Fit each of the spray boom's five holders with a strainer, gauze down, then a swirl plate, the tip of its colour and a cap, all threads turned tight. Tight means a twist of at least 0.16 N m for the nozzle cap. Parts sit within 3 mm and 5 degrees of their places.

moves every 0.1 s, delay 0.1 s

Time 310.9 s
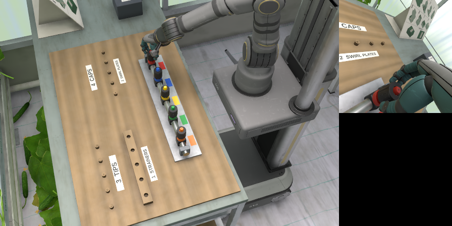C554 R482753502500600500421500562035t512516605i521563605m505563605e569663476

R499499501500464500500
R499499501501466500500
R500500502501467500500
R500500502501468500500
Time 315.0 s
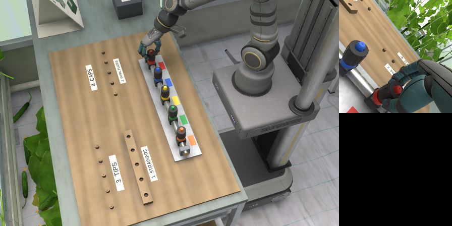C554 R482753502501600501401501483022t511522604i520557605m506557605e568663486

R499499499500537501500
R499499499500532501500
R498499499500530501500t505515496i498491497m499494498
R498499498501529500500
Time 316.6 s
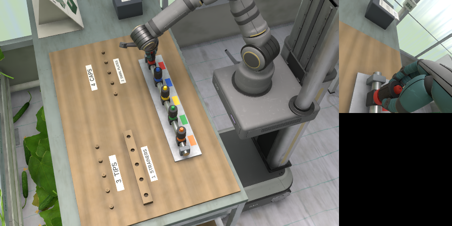C554 R482753502500600499547501588023t512522604i519557605m504557605e539677502

R500499501501564499500e474516485
R499499501501551499500e482510484
R499498501501532500500
R499499501500516500500
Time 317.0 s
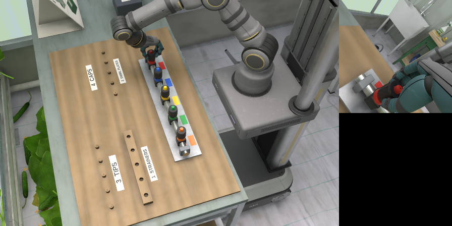C554 R482753502500600500593500536022t512521604i519557605m504556604e532681497

hold
hold
hold
Rt503511498i500494499m500497499
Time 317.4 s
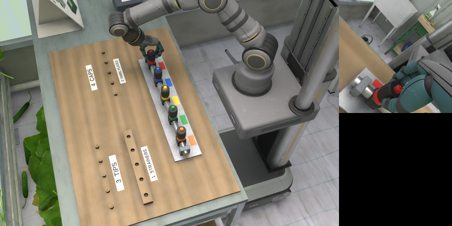C554 R482753502500600500596500528023t512521604i519557605m504556604e532681497

R500499501500498500500t501503500i500498500m500499500e500499495
R500499501500497500500t500499500i500501500m500501500e501498493
R500499501500493500500t500499500m500501500e501497492
R499499501500484499500t500498500i500502500m500502500
R499499500500472499500t500498500i500503500m500503500
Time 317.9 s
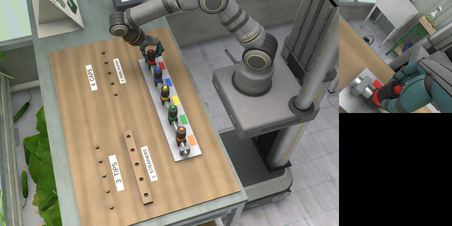C554 R482753502500600500595500532026t512519605i520559605m504558605e532680495

R500499500501454500500t500496500i500504500m500504500
R500499500500438500500i500502500m500503500
R500499500500428500500t501497500i500501500
R499499500500424500500t501499500i500501500m501501500
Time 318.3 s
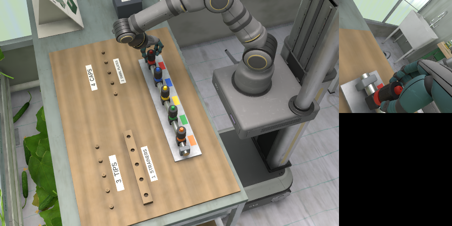C554 R482753502500600499556500583033t512516605i520562605m504562605e540673491

R499500499501423500500m501501500
R500500499501423500500
R500500499500423500500
R500500499500426500500
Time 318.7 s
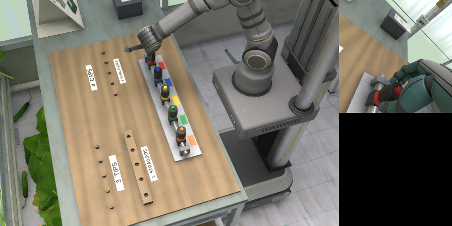C554 R482753502500600500482500598035t512515605i520563605m505563605e558665486

R500500500500437500500
R500500499500449500500
R499500499500459500500
R499500500499463500500
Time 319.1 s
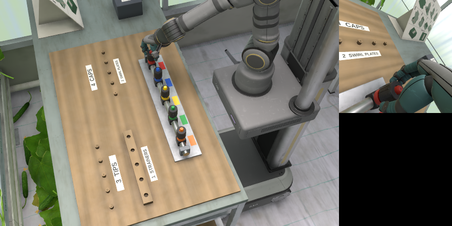C554 R482753502501600500419500558035t512515605i520563605m505563605e570663483

R499499500500466500500
R499499501500469500500
R499499501501471500500
R499500501500472500500
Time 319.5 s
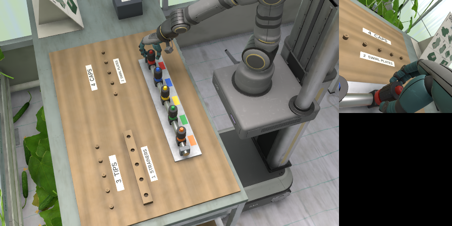C554 R482753502501600500404501529035t512515605i520563605m505563605e572662484

R498500500500472500500
R498500500500470500500
R498499499500461500500
R499499499500451501500
